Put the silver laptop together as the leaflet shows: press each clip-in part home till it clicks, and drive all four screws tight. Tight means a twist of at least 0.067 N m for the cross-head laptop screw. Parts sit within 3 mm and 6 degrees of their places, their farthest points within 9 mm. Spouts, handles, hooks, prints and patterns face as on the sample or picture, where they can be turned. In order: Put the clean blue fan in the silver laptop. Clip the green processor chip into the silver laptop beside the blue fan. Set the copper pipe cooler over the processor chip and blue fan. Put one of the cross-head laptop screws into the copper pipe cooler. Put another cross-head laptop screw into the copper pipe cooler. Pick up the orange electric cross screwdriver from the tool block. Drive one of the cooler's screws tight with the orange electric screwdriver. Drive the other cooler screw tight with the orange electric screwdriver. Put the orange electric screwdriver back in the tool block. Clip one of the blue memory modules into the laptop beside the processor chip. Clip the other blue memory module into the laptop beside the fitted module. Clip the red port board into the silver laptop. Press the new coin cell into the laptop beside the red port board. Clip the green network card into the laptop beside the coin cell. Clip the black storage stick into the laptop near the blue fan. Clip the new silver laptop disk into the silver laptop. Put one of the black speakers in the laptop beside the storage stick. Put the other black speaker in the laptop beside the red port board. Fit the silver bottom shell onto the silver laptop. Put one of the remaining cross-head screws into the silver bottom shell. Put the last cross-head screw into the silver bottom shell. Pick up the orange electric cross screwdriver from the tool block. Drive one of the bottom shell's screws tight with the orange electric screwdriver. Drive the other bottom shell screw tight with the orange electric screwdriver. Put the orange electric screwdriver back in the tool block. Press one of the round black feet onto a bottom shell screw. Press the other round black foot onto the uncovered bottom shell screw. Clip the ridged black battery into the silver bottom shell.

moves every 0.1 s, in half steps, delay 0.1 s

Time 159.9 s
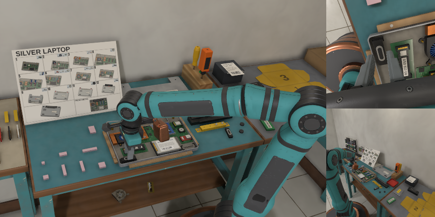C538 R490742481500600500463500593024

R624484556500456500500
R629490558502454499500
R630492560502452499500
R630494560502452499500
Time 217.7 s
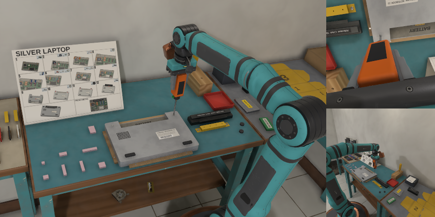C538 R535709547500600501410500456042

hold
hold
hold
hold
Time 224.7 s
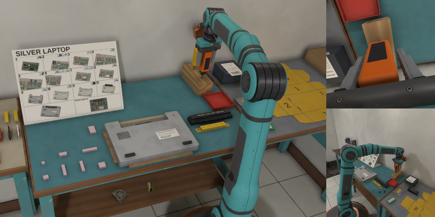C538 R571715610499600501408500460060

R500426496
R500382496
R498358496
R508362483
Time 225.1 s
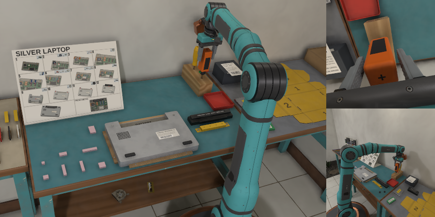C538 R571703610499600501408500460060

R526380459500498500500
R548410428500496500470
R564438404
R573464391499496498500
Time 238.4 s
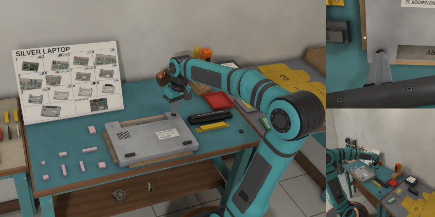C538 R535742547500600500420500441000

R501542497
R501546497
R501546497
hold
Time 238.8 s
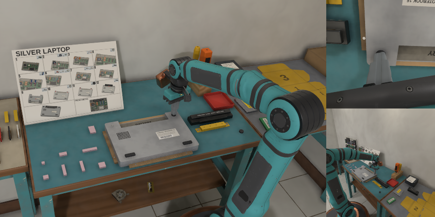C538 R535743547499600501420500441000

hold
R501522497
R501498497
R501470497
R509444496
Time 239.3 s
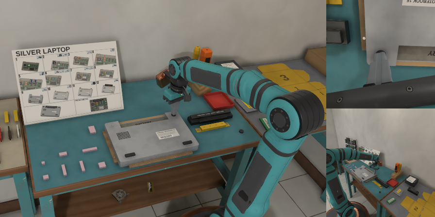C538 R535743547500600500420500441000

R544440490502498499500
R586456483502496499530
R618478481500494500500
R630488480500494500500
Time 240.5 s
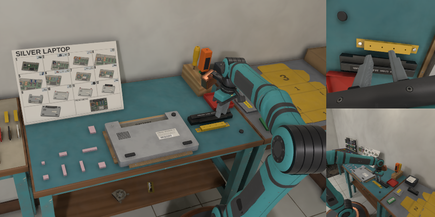C538 R590735538499600500425499434030

R629536480499494498500
R618544481501494497500
R583536485
R544520492
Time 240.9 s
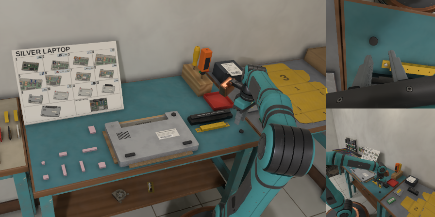C538 R609741535499600500428499431030

hold
hold
hold
R501516497
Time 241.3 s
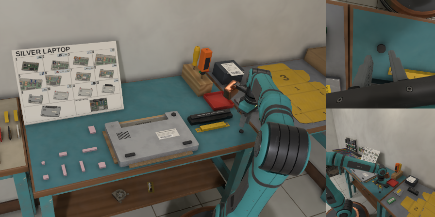C538 R611742535500600500428500431030

R501534497
R501550497
R501550497
R499538498
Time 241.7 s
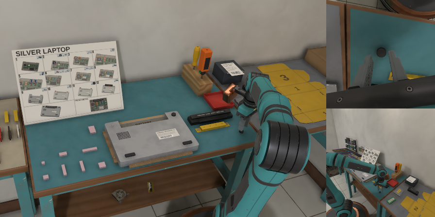C538 R611749535500600500428500431030

R499524498
hold
R501502497
hold
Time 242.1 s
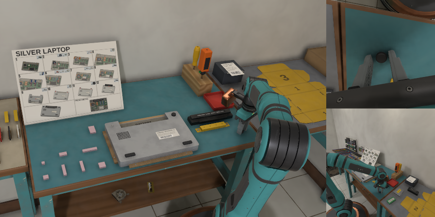C538 R611752535500600500428500431030

R501498497500500500477
hold
hold
hold
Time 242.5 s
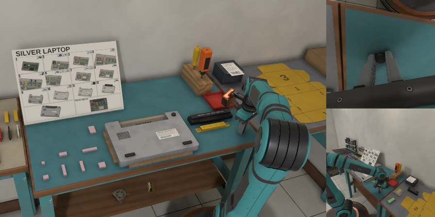C538 R611752535500600500428500431019

R501492497
R501462497
R493430499
R455426495
R410446492500498500500
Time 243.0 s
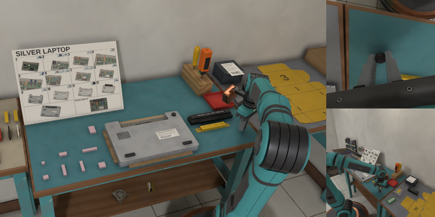C538 R610746535500600500428500431019

R375468488500496500500
R362478487
R359480486499496503500
R359484486499496503500
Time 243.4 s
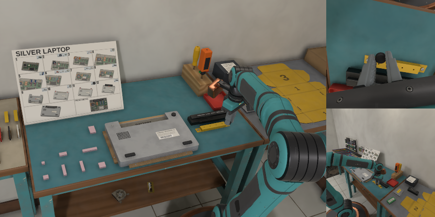C538 R588739533501600500429501429019

R357486486499496503500
R357488485499496503500
R357488486
R357488486501496502500
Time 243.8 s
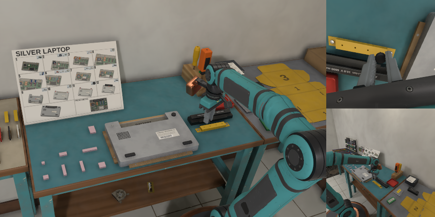C538 R567738531501600500431501428019

R357490486501496502500
R357492485
R357496486499496503500
R357498486
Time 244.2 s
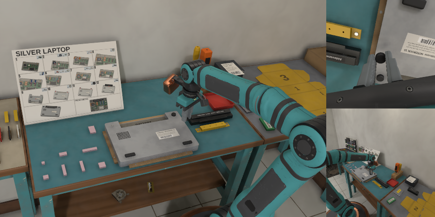C538 R540736529501600500432501426019

R357500486499496503500
R357500485499496503500
R357502485
R356504487499496503500
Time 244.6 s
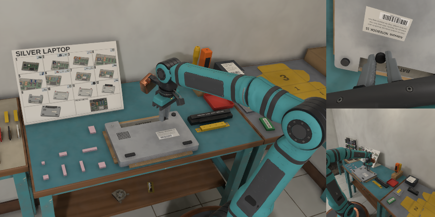C538 R517736527501600500434501425019

R356508487
R356510487501496502500
R357514486501496502500
R359516486
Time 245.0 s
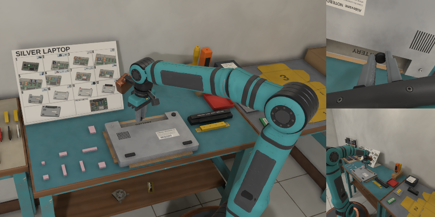C538 R496737526501600500436501424019

R360520487499496503500
R367522489
R405518492
R450510495
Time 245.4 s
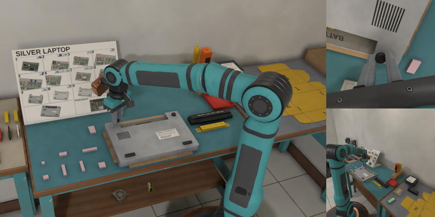C538 R471741524500600500437500422019

hold
hold
hold
hold
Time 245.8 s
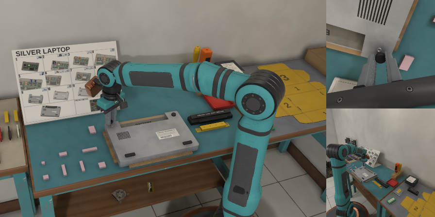C538 R469742523500600500437500422019

R508508494
R516514491
R516518491
R510514493
R506508498
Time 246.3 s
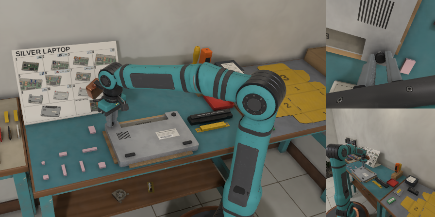C538 R470744522500600500437500422019

R504506498
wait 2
R502506499
R501506502
R500506500
R499506498
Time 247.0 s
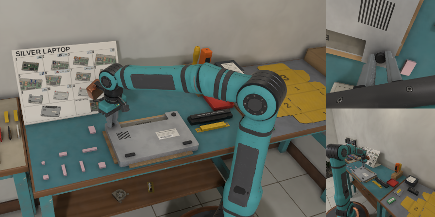C538 R471744522500600500437500422019

R501506497
R502506495
hold
R505506496
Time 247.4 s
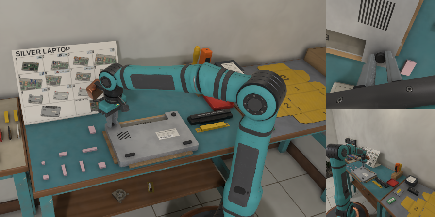C538 R471744522500600500437500422019

R506506498
R506506500
R505506502
hold
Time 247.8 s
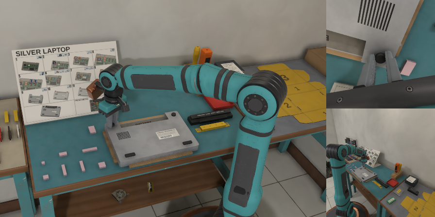C538 R471744522499600500437500422019

R501506502
hold
R498506501
R499506498
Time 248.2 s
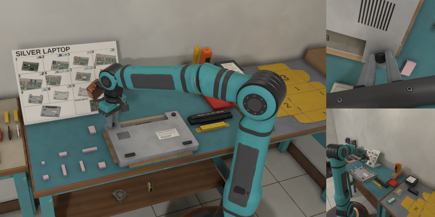C538 R471744522500600500437500422019

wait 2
R500506500
R501506502
R500506500
R499506498
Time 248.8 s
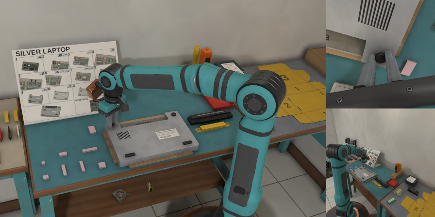C538 R471744522500600500437500422019

R500506496
hold
R504506494
R507506495
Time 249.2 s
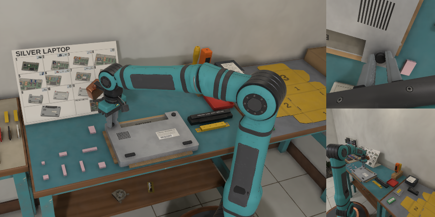C538 R471744522500600500437500422019

R507506497
R507506501
R505506502499502498500
R504506505
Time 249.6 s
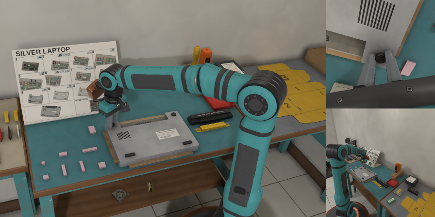C538 R471745522500600500437500422019

R500500504
R497498503
R496498502
R496498500
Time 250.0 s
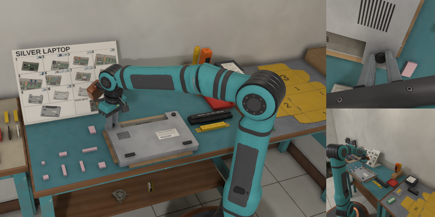C538 R471745522501600499437500423019

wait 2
R498498501
R500498500501500502510
R502498499501500502508
hold
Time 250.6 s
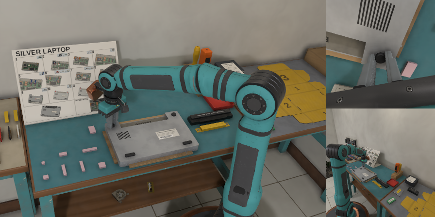C538 R471745522501600500437500423020

hold
R502494499
R502482499
R502470499
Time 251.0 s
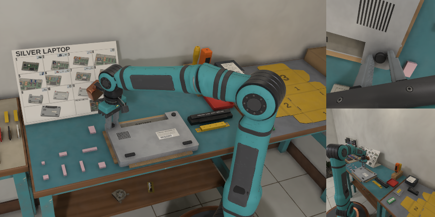C538 R471745522500600500437500423027

hold
hold
hold
R503498501500500500473
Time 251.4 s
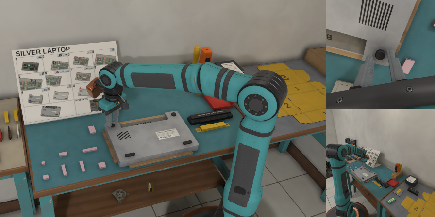C538 R471742522500600500437500423027

hold
R502498499
hold
R502498499
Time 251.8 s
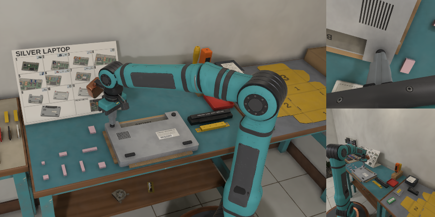C538 R471742522500600500437500423000

R502504499
R502514499
R502534499
R502546499
R502546499
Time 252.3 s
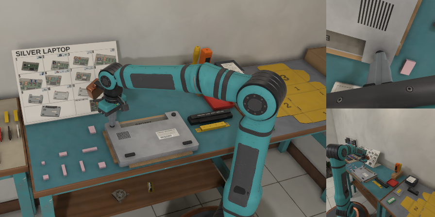C538 R471743522500600500437500423000

hold
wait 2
R502522499
R502498499
R502470499
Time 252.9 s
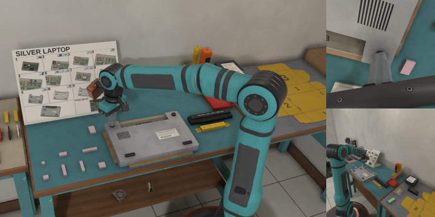C538 R471744522500600500437500423000

R510444502500498500500
R547440513501488502500
R590456523501476502536
R623480535500468500500
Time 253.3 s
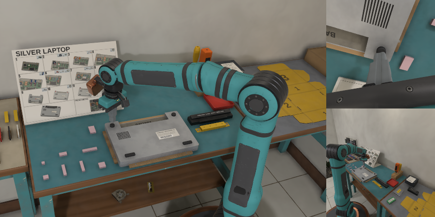C538 R472737523500600500438500422000

R634490539500464500500
R635492541500464500500
R635492541502464499500
R636494540502464499500
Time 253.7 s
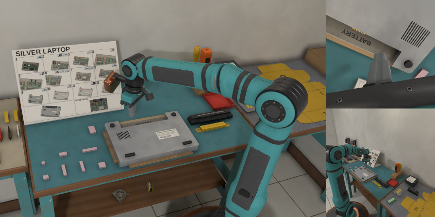C538 R493735529500600499454499411000

R635494541502464499500
R635496541500464500500
R635494541501464497500
R635496541501464497500
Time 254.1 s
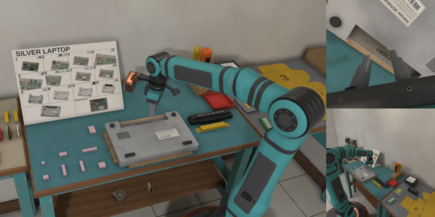C538 R515734536499600500474499403036

R635496541501464497500
R635500541501464497500
R635502541502466499500
R635506541502466499500
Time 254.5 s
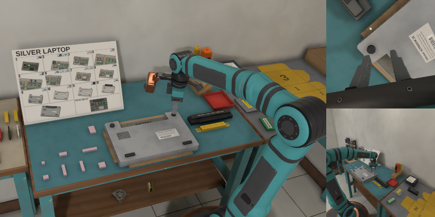C538 R540734543499600500497500400036

R635508541499464498500
R635514541501464497500
R633518542501464497500
R632526540501466497500
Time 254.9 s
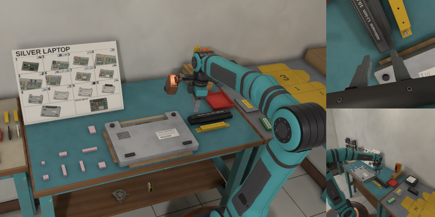C538 R562736550499600500518500402036

R624530537501468497500
R589524525501476497500
hold
hold
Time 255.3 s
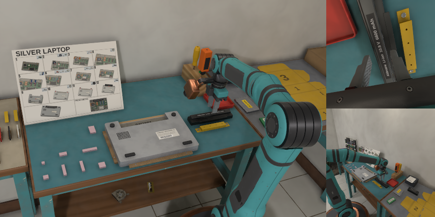C538 R581741555499600500534500406036

hold
R502498499
hold
R494502496
R476512490
